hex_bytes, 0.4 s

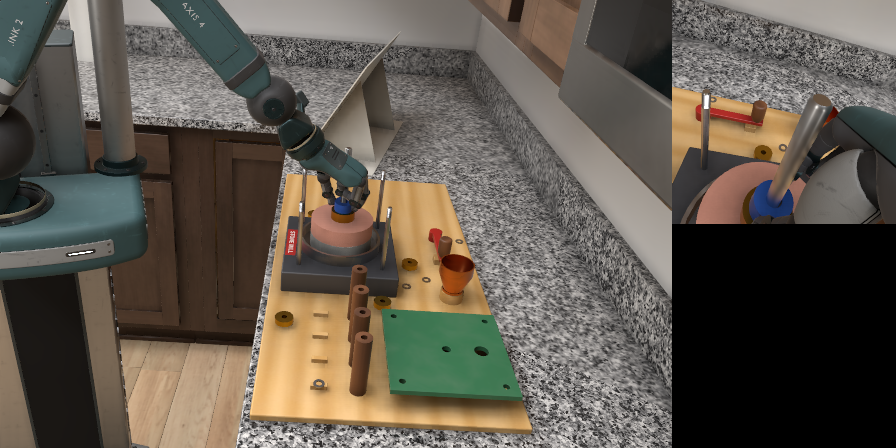R 52 501 978, 7 92 39, 94 7 -33, 15, tips 15 26 124, 15 67 125, 7 45 62. Base. Camera 1556, 4 49 87, 100 -8 0

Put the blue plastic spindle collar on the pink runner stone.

800800800800800800C1A7FF78C8047F7873806800800800800800800
